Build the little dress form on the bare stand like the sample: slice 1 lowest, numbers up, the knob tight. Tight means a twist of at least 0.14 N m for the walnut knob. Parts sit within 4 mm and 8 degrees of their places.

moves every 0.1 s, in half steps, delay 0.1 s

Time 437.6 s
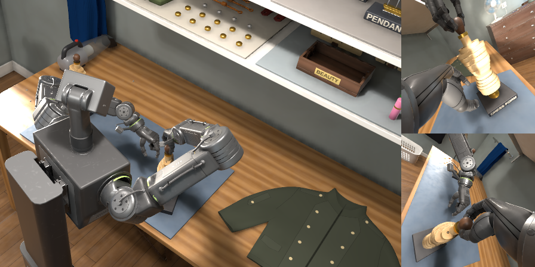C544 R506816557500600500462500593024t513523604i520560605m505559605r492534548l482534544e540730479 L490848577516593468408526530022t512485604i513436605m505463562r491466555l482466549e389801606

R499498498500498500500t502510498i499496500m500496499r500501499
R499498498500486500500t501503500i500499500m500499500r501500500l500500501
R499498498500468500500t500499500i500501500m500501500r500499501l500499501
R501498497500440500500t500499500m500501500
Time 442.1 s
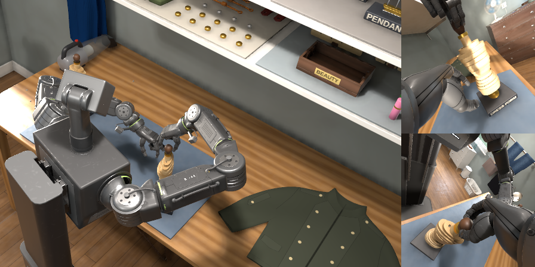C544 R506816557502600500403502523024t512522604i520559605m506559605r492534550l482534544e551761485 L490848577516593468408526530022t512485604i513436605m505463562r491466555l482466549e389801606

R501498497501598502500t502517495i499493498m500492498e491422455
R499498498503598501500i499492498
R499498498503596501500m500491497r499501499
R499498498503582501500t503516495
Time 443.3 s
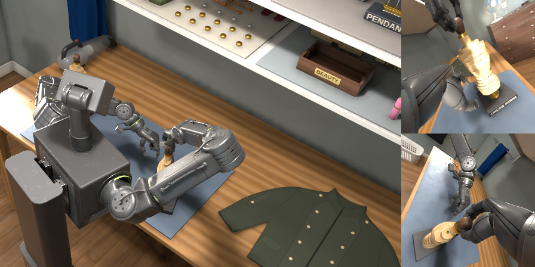C544 R506816557501600500461500592022t509524604i520559605m505558605r492536547l482535543e542732478 L490848577516593468408526530022t512485604i513436605m505463562r491466555l482466549e389801606

hold
R496498497500490500500t509515496i498492498m500493498
R495498498500478500500t504507498i499496499m500497499
R496498497501456502500t499500500i500501500m500501500
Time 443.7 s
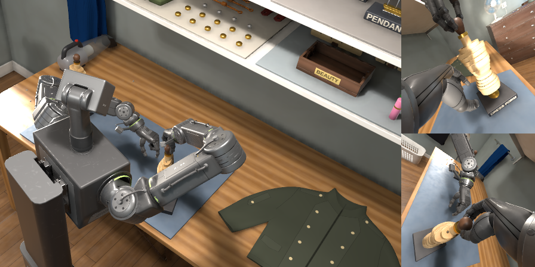C544 R506816557501600500458501591023t510523604i520559605m505558605r492536547l482535543e542733478 L490848577516593468408526530022t512485604i513436605m505463562r491466555l482466549e389801606

R496498497501436502500t500499500
R498498496501412502500t500499500i500502500m500502500e550624504
R499498498500396500500t500499500i500503500m500502500
R499498498501394502500t500499500m500503500
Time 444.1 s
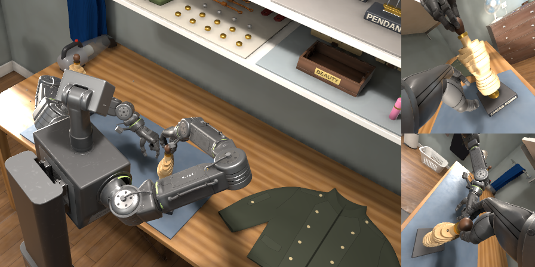C544 R506816557501600500430501572027t510521604i520561605m505560605r492536547l482535543e550748476 L490848577516593468408526530022t512485604i513436605m505463562r491466555l482466549e389801606

R497498499501402502500t503502500i500497500m500498500r500498508l500498507
R499498498502422504500t503505500m500496500
R498498496501444502500t502502500i500495500e492526539
R498498496501466502500t501499500i500498500m500496500
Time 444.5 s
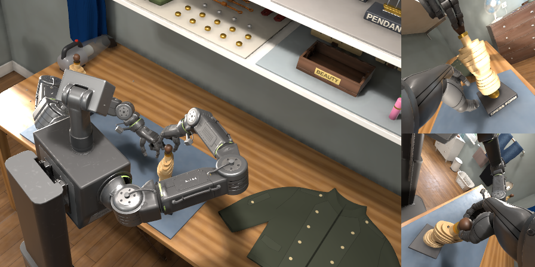C544 R506816557500600500404500530026t512521604i520560605m505559605r492534554l482533549e552761483 L490848577516593468408526530022t512485604i513436605m505463562r491466555l482466549e389801606

R498500496500482500500t501507498i499497499m500497499
R498500496t502522493i498491498m500492497r500500498l500501498
Rt503534486i498485496m500486494l501500498
Rt503536484i498484495m500485494r500500497l501500498
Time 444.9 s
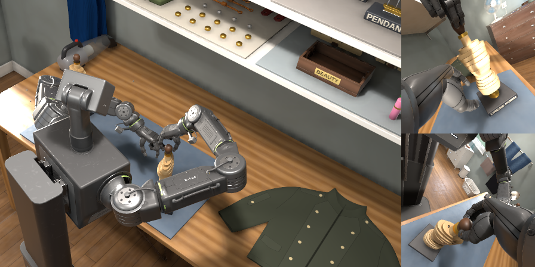C544 R506816557500600500402500519023t513522604i520558605m505558605r492534554l482533549e551763485 L490848577516593468408526530022t512485604i513436605m505463562r491466555l482466549e389801606

Ri498483494m499484493l501500498
R498498496500502500500r500500498
R498498496500510500500r500500498l500500498
R498498496500518500500r500500498l500500498
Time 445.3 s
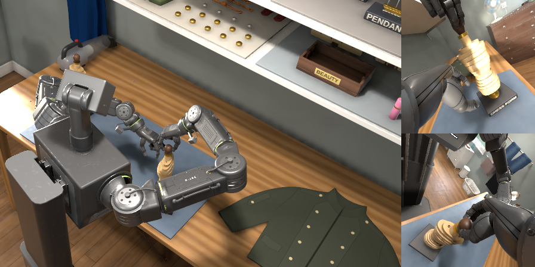C544 R506816557500600500402500519022t512523604i520557605m504557605r492534552l483533547e551762486 L490848577516593468408526530022t512485604i513436605m505463562r491466555l482466549e389801606

R498498496500524500500
R499498498500528500500t504532485i498485495m501485494r500500498l500501498
R499498498502530499500t505532486m501486494
R499498498502530499500t505531487i498486496r500501498
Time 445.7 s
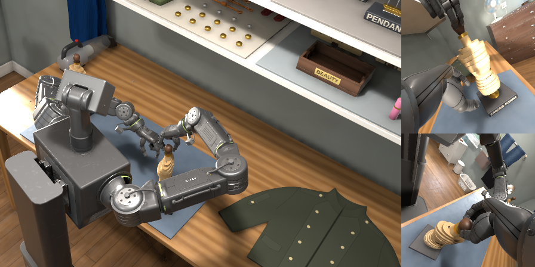C544 R506816557500600500405500531022t510523604i520557605m504557605r492534549l482534544e552762483 L490848577516593468408526530022t512485604i513436605m505463562r491466555l482466549e389801606

R499498498502530499500t506530487i498487496m500486494l500501499
R497498499500530500500t507529488e501482486
R498498501500524500500t509528489r500501499
R500498500500520500500i498489496
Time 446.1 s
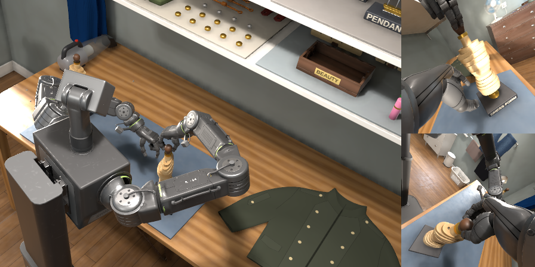C544 R506816557500600500411500545022t507523604i520556605m505558605r492535548l482535543e553760480 L490848577516593468408526530022t512485604i513436605m505463562r491466555l482466549e389801606

R500498500500514500500t510527490i498489497m499486495
R500498500500512500500r499501499
R499500498500500500500
hold
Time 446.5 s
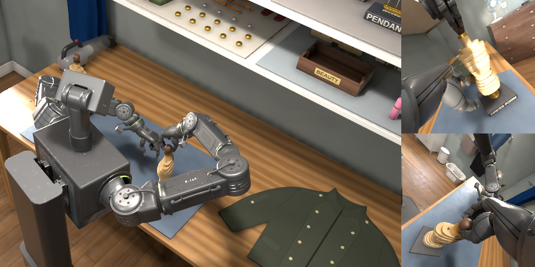C544 R506816557500600500414500552022t508523604i521556605m505558605r491536547l482535543e553758479 L490848577516593468408526530022t512485604i513436605m505463562r491466555l482466549e389801606

Rt510527490
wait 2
Rt509524492i498490497m500488496
R499498498t504510498i499496499m500495499
Rt500499500i500501500m500501500
hold
Rt500499500i500502500m500502500
